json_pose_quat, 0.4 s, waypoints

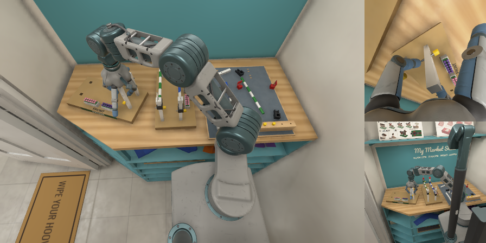R 502 405 108, 7 10 -99, 9 99 11, 35, tips 0 -27 158, 124 0 138, 0 27 157, -124 0 138. Base. Camera 7 160 673, 50 -3 -87, -5 -100 0
{"arm": {"position": [0.502, 0.405, 0.108], "rotation": [0.033, 0.049, 0.997, 0.051], "gripper": 0.035, "thumb": [0.000, -0.027, 0.158], "index": [0.124, 0.000, 0.138], "middle": [0.000, 0.027, 0.157], "ring": [-0.124, 0.000, 0.138]}, "base": [0.000, 0.000, 0.000]}

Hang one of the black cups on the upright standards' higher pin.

{"arm": {"position": [0.503, 0.400, 0.160], "rotation": [0.013, 0.049, 0.999, 0.019], "gripper": 0.036, "index": [0.123, 0.000, 0.138]}}
